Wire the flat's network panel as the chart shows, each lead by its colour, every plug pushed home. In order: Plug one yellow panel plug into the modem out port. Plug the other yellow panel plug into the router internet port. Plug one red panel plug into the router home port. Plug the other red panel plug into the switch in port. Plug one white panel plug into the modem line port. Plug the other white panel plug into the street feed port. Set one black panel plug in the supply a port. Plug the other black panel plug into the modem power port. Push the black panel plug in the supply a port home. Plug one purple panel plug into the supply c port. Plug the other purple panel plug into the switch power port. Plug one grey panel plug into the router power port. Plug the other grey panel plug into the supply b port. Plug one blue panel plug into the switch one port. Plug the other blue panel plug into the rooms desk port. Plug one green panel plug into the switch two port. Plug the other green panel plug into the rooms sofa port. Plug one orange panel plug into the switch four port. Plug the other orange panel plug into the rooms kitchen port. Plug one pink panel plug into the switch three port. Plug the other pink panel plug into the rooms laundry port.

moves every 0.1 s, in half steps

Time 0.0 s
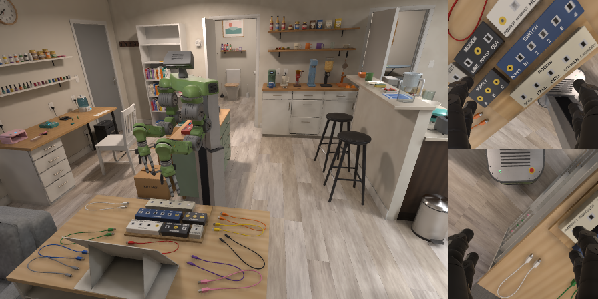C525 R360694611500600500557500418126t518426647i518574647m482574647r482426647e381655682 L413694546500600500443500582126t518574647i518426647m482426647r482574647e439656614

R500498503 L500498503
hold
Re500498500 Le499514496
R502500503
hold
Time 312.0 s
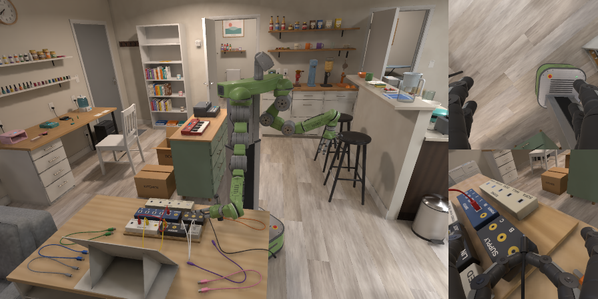C525 R462727534433548557572523566126t518417642i518582643m482510644r482492644e512672571 L676696659500600500421500438126t518574647i518426647m482426647r482574647e608661682

R496416505479496498500
R491394509467494494500
R487380509458492493500
R479374508451490491500
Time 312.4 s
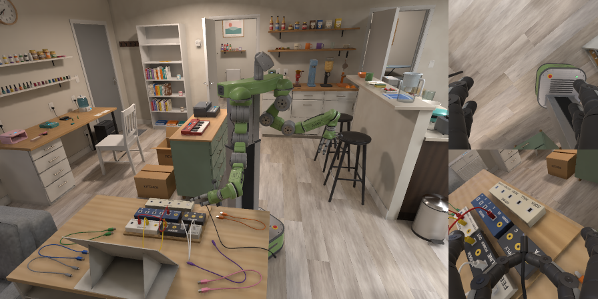C525 R460708534433561542570534563126t518417642i518582643m482510644r482492644e512674585 L676696659500600500421500438126t518574647i518426647m482426647r482574647e608661682

R472376503448490486500
R462386498446490482500e481478536
R455398493443490479500e474478529
R447416488443492475500
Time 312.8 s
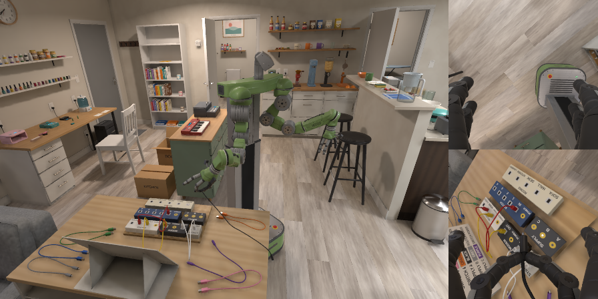C525 R453685533440580509571548552126t518417642i518582643m482510644r482492644e509670593 L676696659500600500421500438126t518574647i518426647m482426647r482574647e608661682

R442432485445494471500
R438448478447498467500
R437460474449504463500
R437474471453512458500
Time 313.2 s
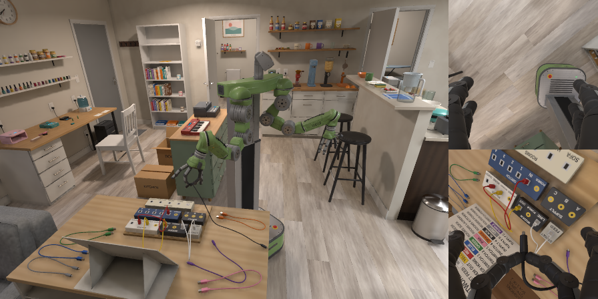C525 R442674527460589476582546535126t518417642i518582643m482510644r482492644e499665595 L676696659500600500421500438126t518574647i518426647m482426647r482574647e608661682

R441486469457518454500
R445496471462526454500
R450500474467532454500
R459502480474536460500
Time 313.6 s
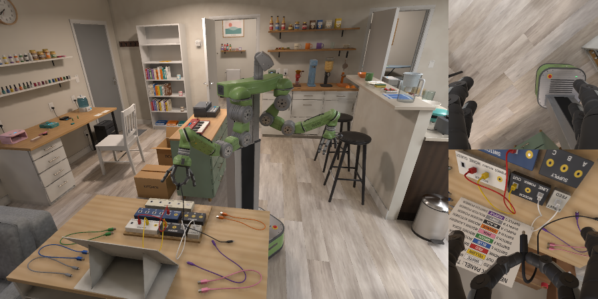C525 R431672520483588456597523510126t518417642i518582643m482510644r482492644e487658594 L676696659500600500421500438126t518574647i518426647m482426647r482574647e608661682

R465502486478536466500
R471502491483532473500
R475500496486526480500
R476498500
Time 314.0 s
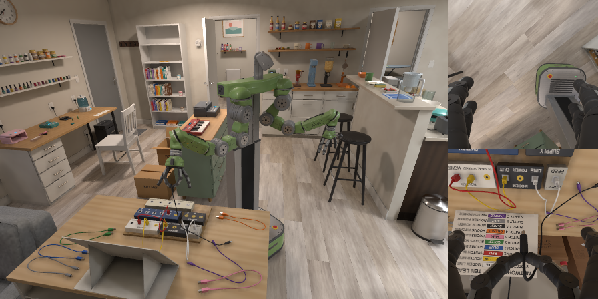C525 R425672517491585448599503486126t518417642i518582643m482510644r482492644e482656594 L676696659500600500421500438126t518574647i518426647m482426647r482574647e608661682

R475496503496506498500
R482494503
hold
hold
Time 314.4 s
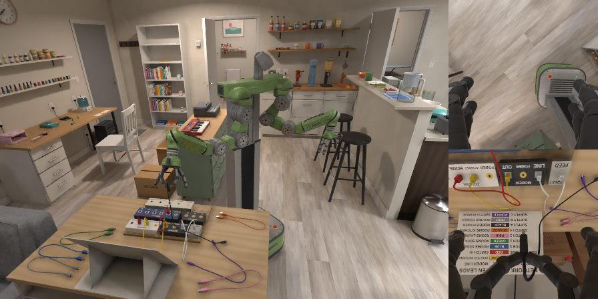C525 R421672517490584447599501483126t518417642i518582643m482510644r482492644e480655594 L676696659500600500421500438126t518574647i518426647m482426647r482574647e608661682

hold
R502498503
hold
R501506504
